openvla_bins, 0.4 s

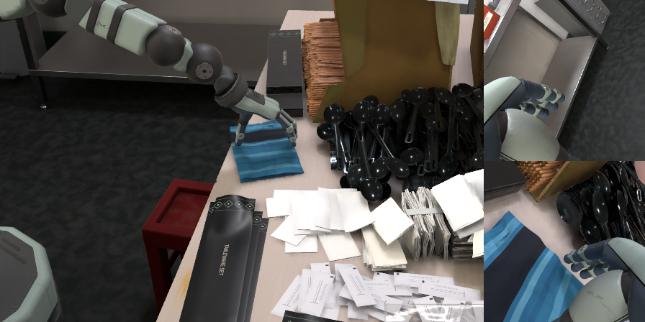R 43 -42 1300, 8 81 58, 100 -9 -1, 81, tips 13 -10 103, 18 89 104, 3 89 105, -11 90 102. L -451 -485 1742, 6 82 56, -63 47 -61, 81, tips 13 10 103, 18 -89 104, 3 -89 105, -11 -90 102. Camera 725, -7 -82 -56

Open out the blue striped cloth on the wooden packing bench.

127 134 132 128 128 128 255 128 128 128 128 128 128 128 128 128 128 128 128 128 128 128 128 128 128 255 128 128 128 128 128 128 128 128 128 128 128 128
